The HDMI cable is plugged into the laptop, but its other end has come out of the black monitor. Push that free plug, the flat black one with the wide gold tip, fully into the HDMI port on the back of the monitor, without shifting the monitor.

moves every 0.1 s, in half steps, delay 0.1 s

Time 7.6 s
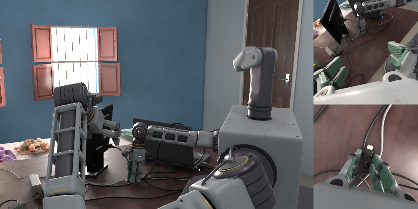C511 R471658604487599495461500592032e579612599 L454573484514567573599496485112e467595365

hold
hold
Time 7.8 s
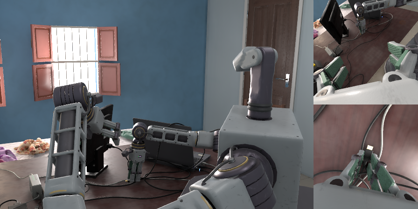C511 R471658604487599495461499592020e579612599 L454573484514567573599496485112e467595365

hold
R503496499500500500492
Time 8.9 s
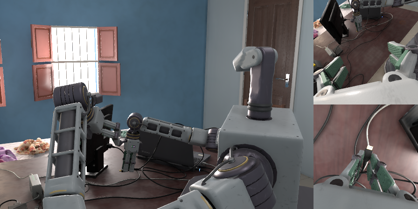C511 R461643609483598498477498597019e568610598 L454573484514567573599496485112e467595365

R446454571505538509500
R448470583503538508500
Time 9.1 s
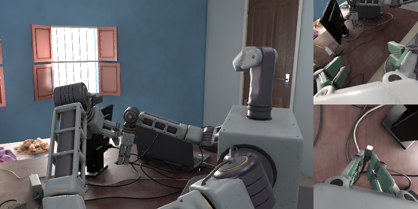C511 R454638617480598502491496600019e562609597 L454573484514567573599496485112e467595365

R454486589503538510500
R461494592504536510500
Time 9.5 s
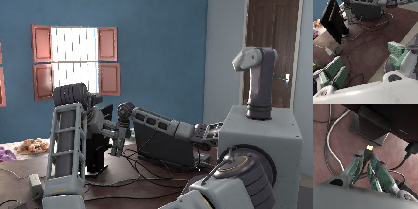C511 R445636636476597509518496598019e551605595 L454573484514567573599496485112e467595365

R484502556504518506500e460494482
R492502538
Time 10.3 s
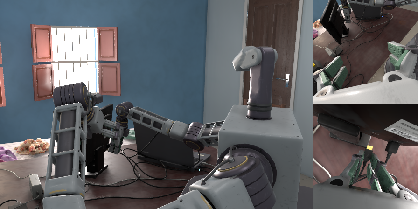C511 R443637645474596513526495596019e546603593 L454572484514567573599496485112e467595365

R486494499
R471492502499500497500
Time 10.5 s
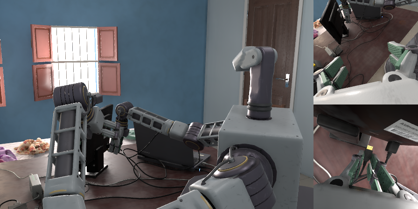C511 R441637645474596512527495596019e544603592 L454572484514567573599496485112e467595365

R472492500
R480492496
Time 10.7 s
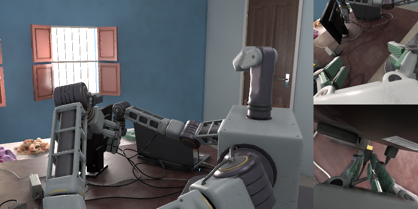C511 R438637646475596512527495596019e539599590 L454573484514567573599496485112e467595365

R490494498
R496494500
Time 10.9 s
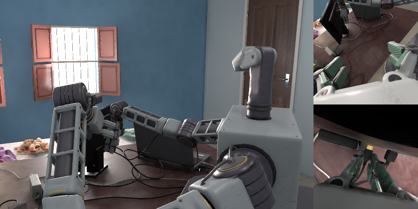C511 R436637646475596512527495596019e537598589 L454573484514567573599496485112e467595365

R497494501
R498494499
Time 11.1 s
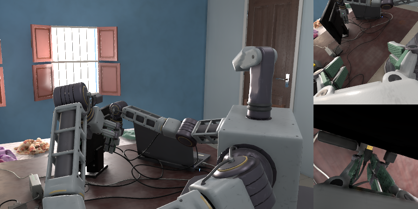C511 R436637646475596512527495596019e537597589 L454572484514567573599496485112e467595365

R499496497
R498496499
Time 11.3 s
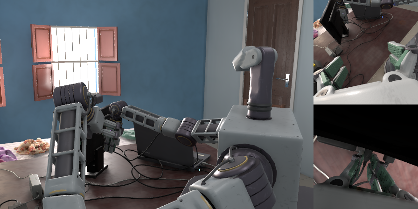C511 R436637646476596512527495596019e536597589 L454572484514567573599496485112e467595365

hold
R499498502
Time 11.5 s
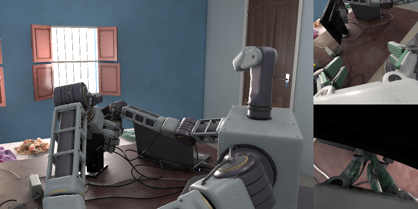C511 R436637646476596512527495596019e536597589 L454572484514567573599496485112e467595365

hold
R499498504
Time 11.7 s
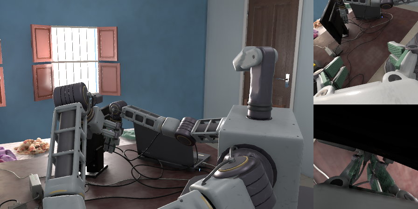C511 R436637646475596512526495596019e536597588 L454572483514567573599496485112e467595365

hold
R499500504
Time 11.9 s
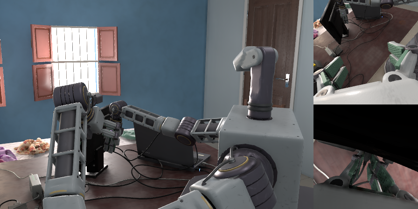C511 R435637646476596511526495596019e535596588 L454572483514567573599496485112e467595365

R497500503
R495500502
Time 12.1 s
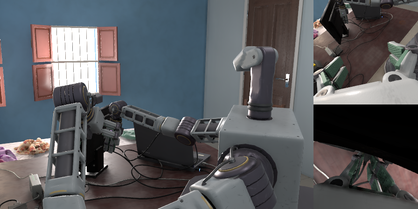C511 R435637646475596512526495596019e535596588 L454572483514567573599496485112e467595365

hold
hold
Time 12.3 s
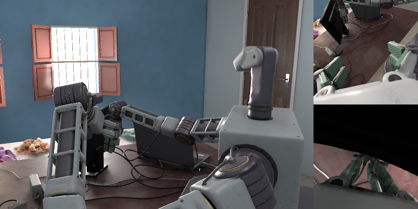C511 R435636646476596511526495596019e535596588 L454572483514567573599496484112e467595365

R494506500503502514500
R494512500507502526500
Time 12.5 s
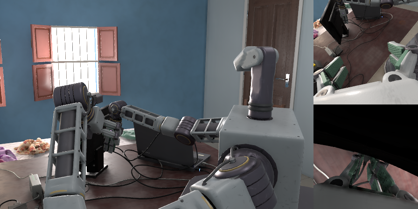C511 R435637646473595512527495596019e537598589 L454572483514567573599496484112e467595365

R496516500509500532500
R496512500509500527500
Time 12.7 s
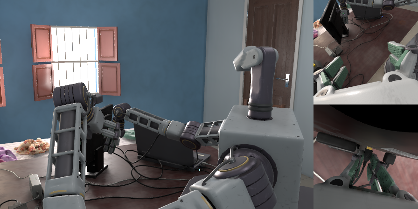C511 R435638647461591516527495596019e545605591 L454572484514567573599496484112e467595365

R494504500500502506500
R492496499494502483500
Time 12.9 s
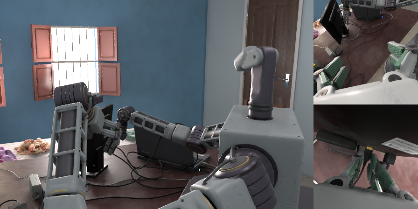C511 R435639647458589517527495596019e548607592 L454572484514567573599496485112e467595365

R489492500494500472500
R489490500493500474500
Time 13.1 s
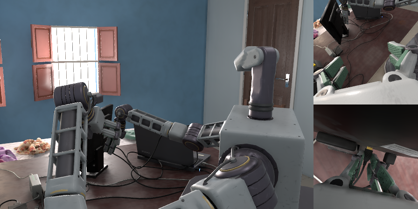C511 R435638647468594514527495596019e540601590 L454572483514567573599496485112e467595365

R492498499498500493500
R494506500504500517500
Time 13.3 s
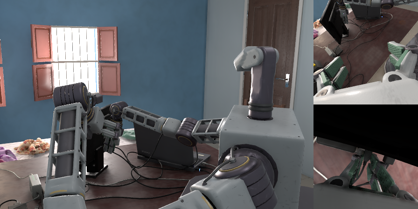C511 R435637647473595513527495596019e536597589 L454573483514567573599496484112e467595365

R496512500507500531500
R496512499509500532500
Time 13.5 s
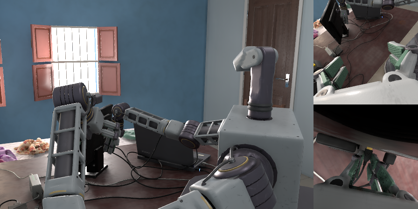C511 R435638647463591515527495596019e544604591 L454572484514567573599496485112e467595365

R494510498508500524500 L501498498
R494500498499500502500
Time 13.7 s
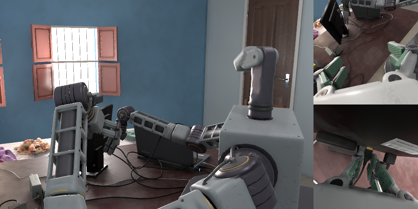C511 R435639647454587518528495596019e550608592 L454572484514567573599496485112e467595365

R492492499495500479500
R492488499493500469500
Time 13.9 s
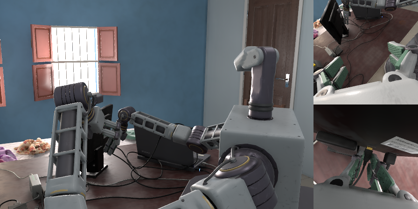C511 R435638647461591516528495596019e545605592 L454572484514567573599496485112e467595365

R490490498494500472500
R492496499497500490500
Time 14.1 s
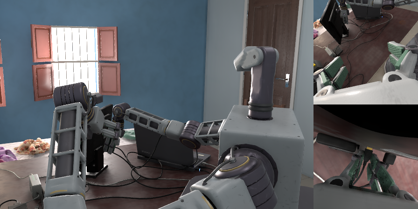C511 R435637647472595513527495596019e537598589 L454572483514567573599496485112e467595365

R494504498503500514500
R496510499508500529500
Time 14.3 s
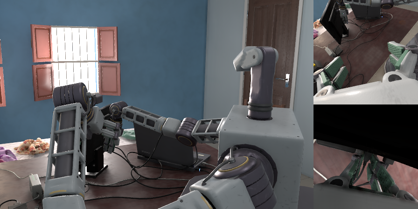C511 R435637647469594514527495596019e540600590 L454573483514567573599496484112e467595365

R498512499509500536500e567566511
R496508499508498529500 L501498498
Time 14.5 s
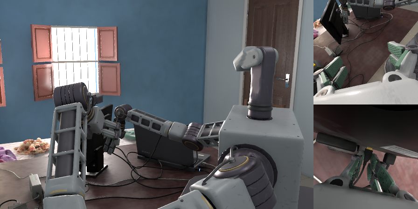C511 R435639647457588517528495596019e548607592 L454572484514567573599496485112e467595365

R494498498500500500500
R492490499494500476500
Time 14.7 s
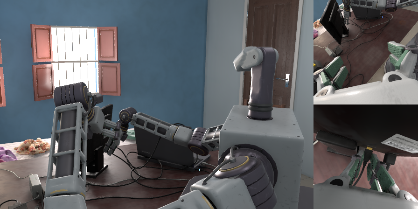C511 R435639647455588517528496596019e549608592 L454572484514567573599496485112e467595365

R490488498493500469500
R490488498494500472500
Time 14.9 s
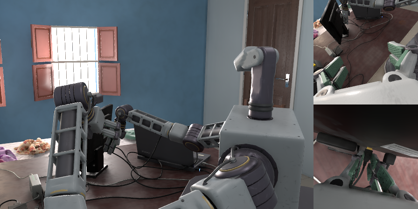C511 R435637647466593514527495596019e541602590 L454572483514567573599496485112e467595365

R494496500499500491500
R496506499505500515500
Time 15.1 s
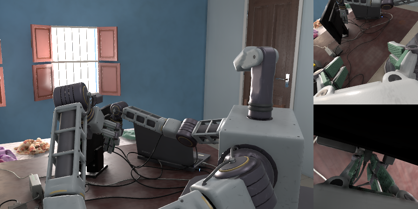C511 R434637647472595513527495596019e537598589 L454573484514567573599496484112e467595365

R498510499507500531500
R498512499508500535500
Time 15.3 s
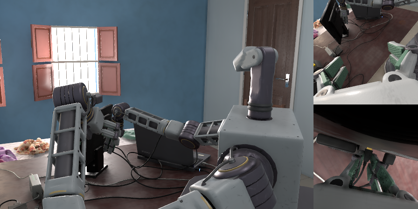C511 R435638647462591516527495596019e544605591 L454572484514567573599496485112e467595365

R496508499507500526500
R494498498501500498500
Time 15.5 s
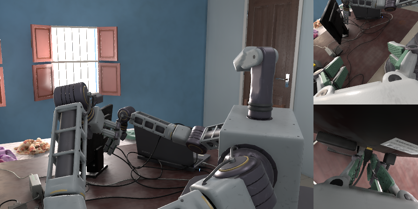C511 R435639647453586518528495596019e551609592 L454572484514567573599496485112e467595365

R492490499495500474500
R490486498491500468500
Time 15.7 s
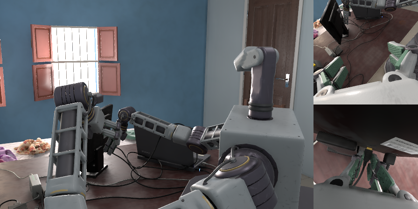C511 R435638647461591516527495596019e545605591 L454572484514567573599496485112e467595365

R492488499493500474500
R494496500500498496500
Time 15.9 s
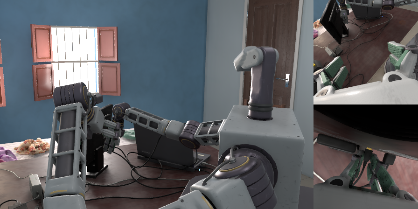C511 R434637647471595513527495596019e537598589 L454573484514567573599496484112e467595365

R496506499506500517500
R496510499509500532500
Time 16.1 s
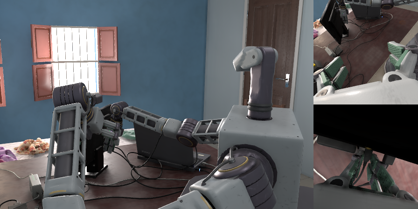C511 R434637647466593514527495596019e541601590 L454573484514567573599496484112e467595365

R498512499509500536500
R496506499
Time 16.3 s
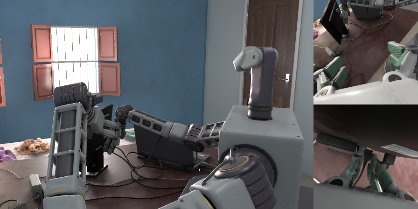C511 R435639647454587517527495596019e550608592 L454572484514567573599496485112e467595365

R494496498498500493500
R493488497493500474500
